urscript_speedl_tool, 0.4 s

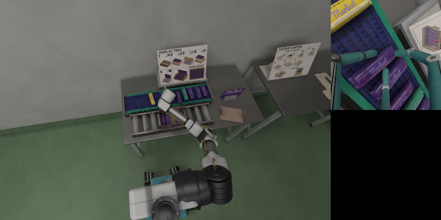R -3 1081 715, -8 82 57, 80 -28 52, 43, tips 0 -29 199, 24 14 199, -24 14 200. Base. Head -10 62. Camera 1111, 0 89 47, 100 0 0

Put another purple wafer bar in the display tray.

speedl(in_tool([-0.003, 0.000, 0.004, 0.00, 0.00, 0.00]), a=5)
rq_move(192)
set_thumb([0.000, 0.000, 0.000])
set_index([0.000, 0.000, 0.000])
set_middle([0.000, 0.000, 0.000])
set_base([0.000, 0.000, 0.000])
set_head([0.00, 0.00])
